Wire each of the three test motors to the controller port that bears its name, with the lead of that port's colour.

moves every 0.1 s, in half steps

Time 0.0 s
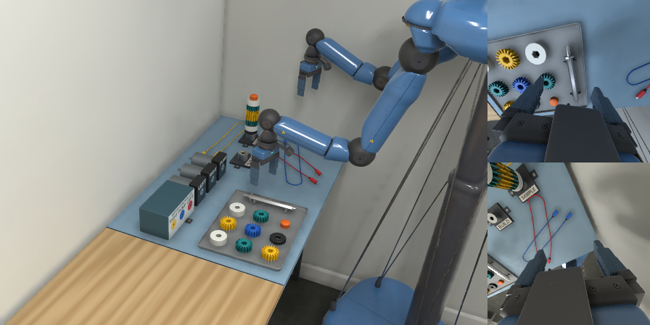C531 R578724779500600500564500577094e645689744 L532757656500600500564500576094e608713638

hold
R500494500503500503500
R498488500506500511500
R496474501510500518500
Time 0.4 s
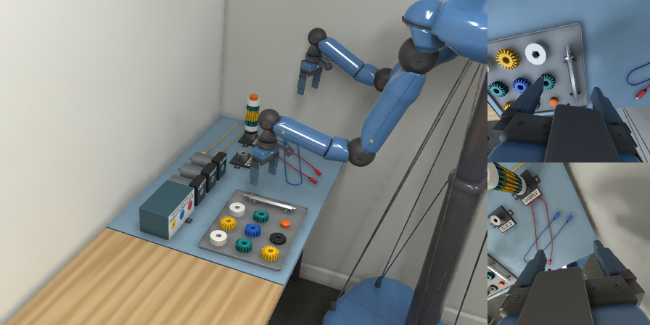C531 R577722779494600503564501577094e647691743 L531757656500600500564500576094e608713638

R493454504512498526500
R493438504515498530500
R495426503517500529500
R495418503517500529500
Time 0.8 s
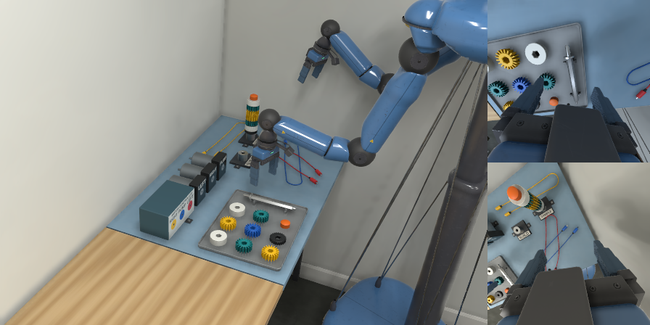C531 R576708780473595515563506577094e651695741 L532757656500600500564500576094e608713638

R493410504515500530500
R493406504514500528500
R493404504514500528500
R495416503511500522500
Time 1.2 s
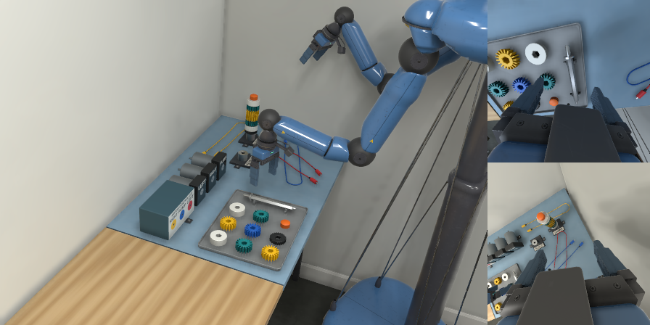C531 R574687781453585524561511578094e651695741 L531757656500600500564500576094e608713638

R497436503507502515500
R498460500504502507500
R500484500501500504500
R500498500
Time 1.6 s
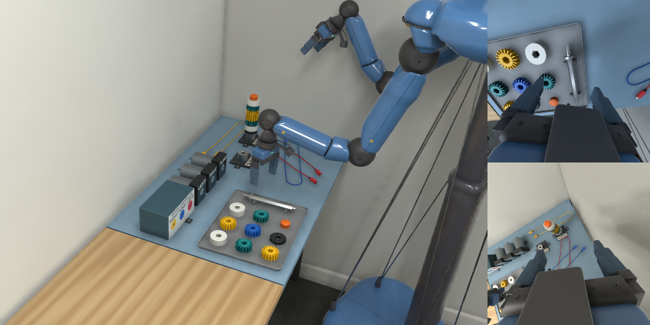C531 R574680781449582527561513578094e649693742 L531757656500600500564500576094e608713638

hold
hold
B502503502
B506510507
B511519515
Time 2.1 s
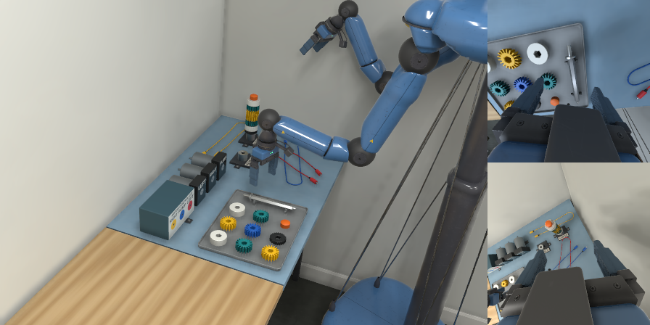C531 R572680780448582526560513579094e647693741 L531756654500600500564500577094e606713636

B516528522
B521537528
B525544533
B528549537
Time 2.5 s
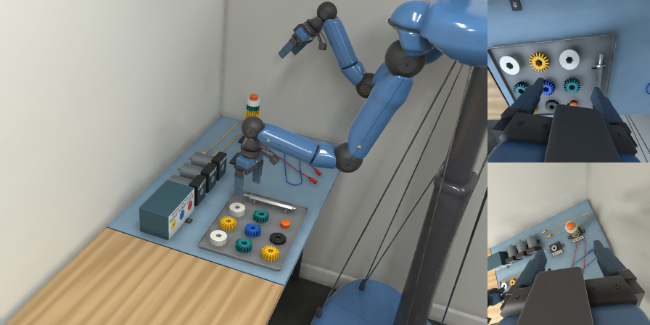C531 R550680767447582522555513583094e624694731 L517757639500600500558500581094e592713624

B529551540
B530553541
B529552540
B528550538
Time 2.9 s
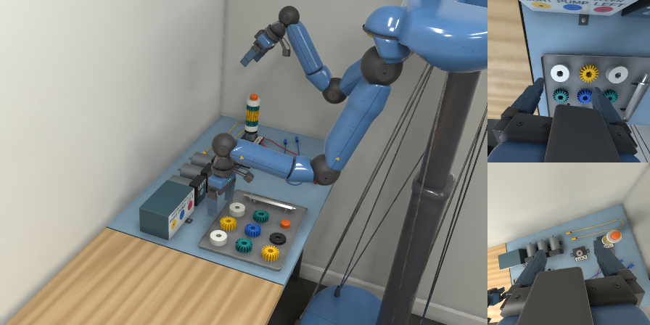C531 R508680736445582515543513589094e590693714 L494757605500600500547500588094e572713603

B525546536
B523541532
B519533526
B515525520
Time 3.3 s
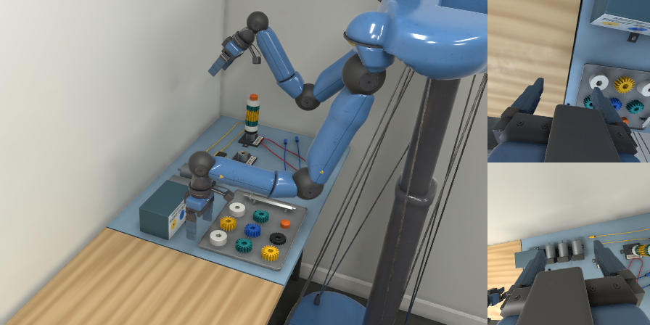C531 R481680710444582510534512593094e566693696 L480758578501600500538499593094e559713584

B509516513
B504506505
hold
hold
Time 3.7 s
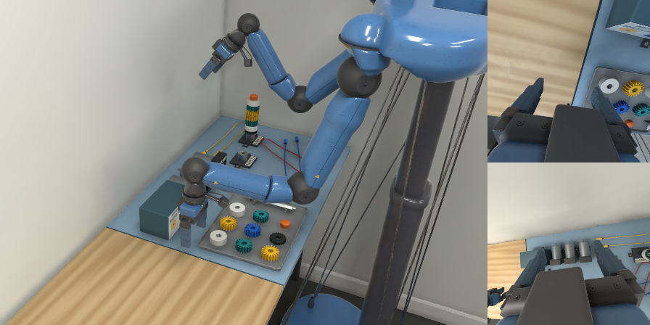C531 R476680704443582508532512594094e561693692 L478757572500600500536500593094e556713580

hold
hold
hold
R509512493502492502460 B500500500
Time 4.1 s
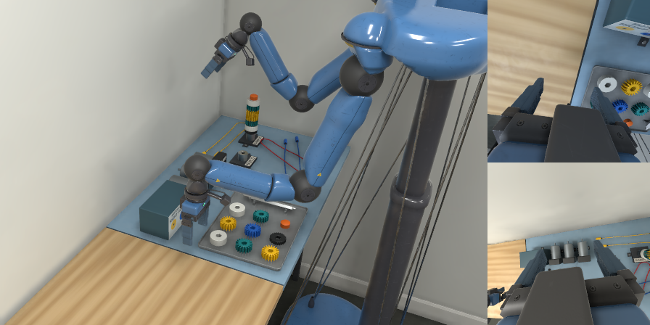C531 R477680705443582508532513594094e561693692 L478757573500600500536500593094e556713580

R527522495501484506460
R542530501503476508460
R548534502505468509500
R549540498505464505500
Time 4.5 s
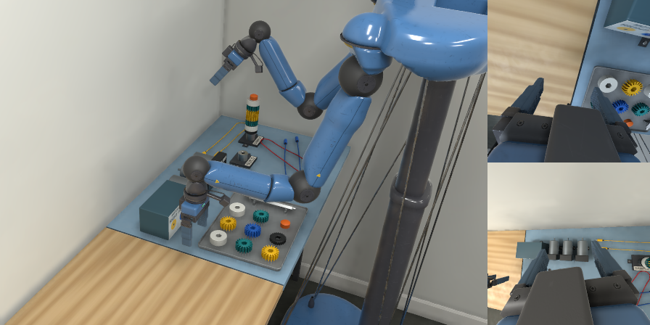C531 R483686704439579501517512598086e572701694 L478757572500600500536500593094e556713580

R549542494506464501460
R547542492506464499500
R547542492508466499500
R549542496510466501500
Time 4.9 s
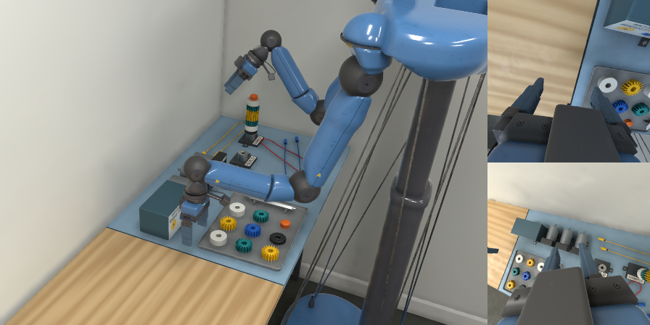C531 R495696703440579487487506599039e584708695 L478757572500600500536500593094e556713580

R551542498510466501500
R553542498510466501500
R553542497512466501500
R551542496512466499500
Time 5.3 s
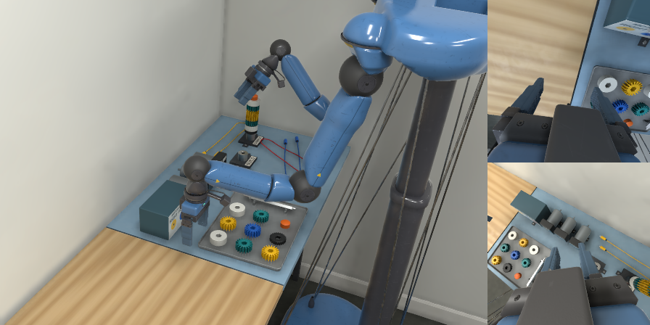C531 R507705702443579478461497592039e596712694 L478757573500600500536500593094e556713580

R549544496512466499500
R549544496514466500500
R551542498516468500500
R553542498516468498500
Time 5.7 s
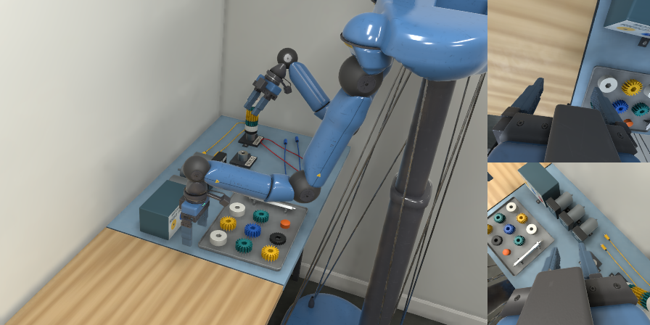C531 R518715701449582473439488579039e606715691 L478757572500600500536500593094e556713580

R553544498514466498500
R553544498515468496500
R552544500517468496500
R551542498517468496500
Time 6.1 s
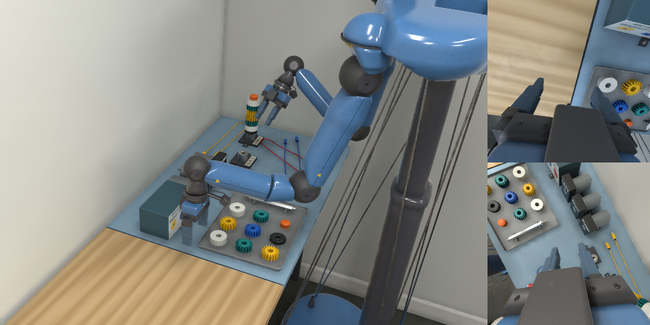C531 R529725701458586471421481559039e614716687 L478757573500600500536500593094e556713580

R553542498517468496500
R552542500517468496500
R552542500517468496500
R552544500517468496500
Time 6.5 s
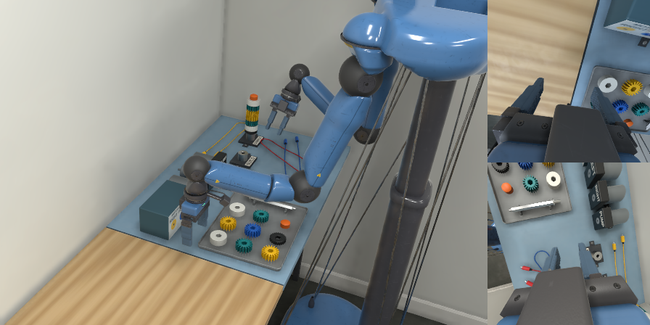C531 R539733701466590473410478539039e623716683 L478757572500600500536500593094e556713580

R552544500516468498500
R550542500516468498500
R550542502517468496500
R552542502515468496500
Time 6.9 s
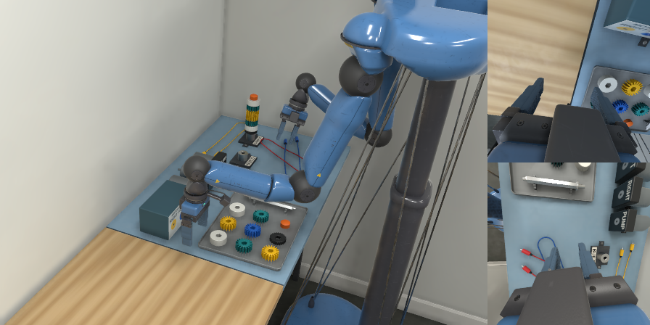C531 R552744701475594478403477509039e632716678 L478757572500600500536500593094e556713580

R552542500515468496500
R552544500515466494500
R552544500515466494500
R552542502513468494500
